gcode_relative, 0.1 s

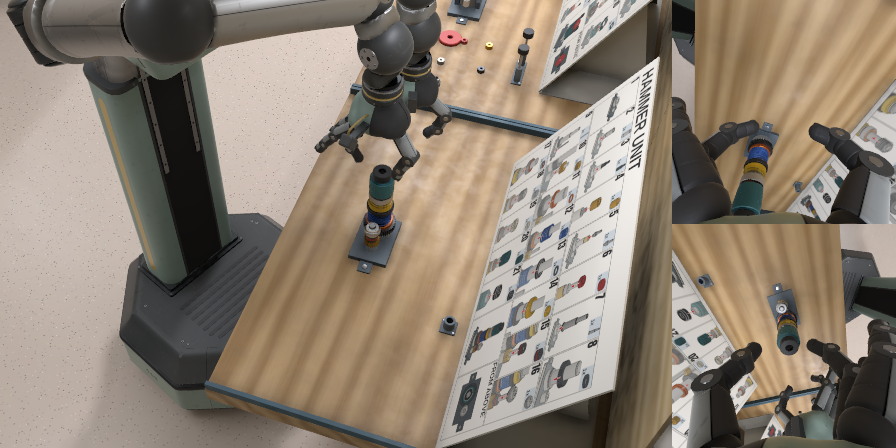R 480 17 1023, -1 0 -100, -98 -18 1, 52, tips 0 -36 144, 23 93 136, 0 34 146, -23 94 136. L 417 180 926, 1 -1 -100, 77 64 0, 53, tips 0 37 133, 23 -102 129, 0 -35 134, -23 -103 129. Camera 1014 -663 1945, -42 46 -78, 74 67 0

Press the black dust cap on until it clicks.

T1 G91 G1 X1.9 Y-5.1 Z7.4 A0.0 B0.0 C0.0 S55.5
T1 M100 (index) 0.0 1.8 -1.5
T1 M100 (ring) 0.0 1.5 -0.3
T2 G91 G1 X0.0 Y0.0 Z0.0 A0.0 B0.0 C0.0 S53.9
